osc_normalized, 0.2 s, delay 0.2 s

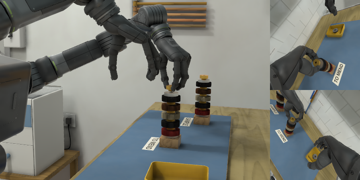R 539 -101 1120, 0 0 -100, 92 40 0, 67, tips 15 5 124, 21 87 125, 4 88 125, -12 88 122, -27 90 109. L 593 120 1062, 0 0 -100, -81 58 0, 20, tips 16 -29 124, 25 -65 125, 7 -64 125, -10 -41 57, -21 -41 52. Camera 766 -897 1233, -26 95 -18, 96 27 1

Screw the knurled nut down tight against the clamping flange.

[0.001, 0.002, -0.001, 0.000, 0.000, 0.000, -0.39, 0.000, 0.000, 0.000, 0.000, 0.000, 0.000, 0.000, 0.000, 0.000, 0.000, 0.000, 0.000, 0.000, 0.000, 0.000, 0.002, 0.004, -0.002, 0.001, -0.005, -0.601, 0.88, 0.000, 0.000, 0.000, 0.000, 0.000, 0.000, 0.000, 0.000, 0.000, 0.000, 0.000, 0.000, 0.000, 0.000, 0.000]
